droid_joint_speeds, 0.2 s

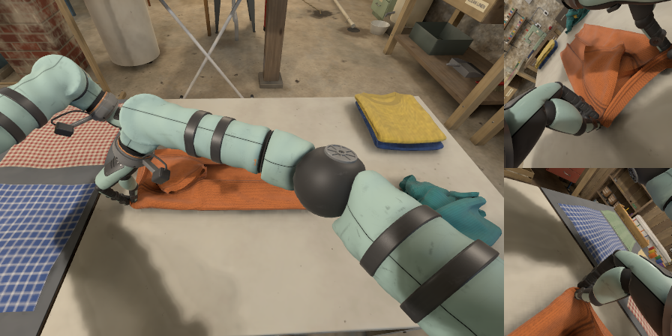R joints 98 1 -64 52 117 -73 -21, 484 234 22, -1 1 -100, -25 97 1, 0, tips 13 30 105, 16 42 105, 5 41 107. L joints 79 55 -54 63 141 -92 -44, 625 227 20, 0 1 -100, 0 100 1, 0, tips 13 -33 105, 18 -44 106, 4 -44 105. Torso joints 140. Base. Head -3 35. Camera 221 -2 441, 63 -4 -78, -5 -100 2

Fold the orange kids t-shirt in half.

[-0.02, 0.26, 0.06, 0.43, -0.05, 0.10, 0.24, 1.00, 0.000, 0.000, 0.000, 0.000, 0.000, 0.000, 0.000, 0.000, 0.000, 0.18, 0.04, -0.05, 0.11, -0.01, -0.11, 0.26, 1.00, 0.000, 0.000, 0.000, 0.000, 0.000, 0.000, 0.000, 0.000, 0.000, 0.001, 0.000, 0.000, 0.00, 0.00, 0.00]
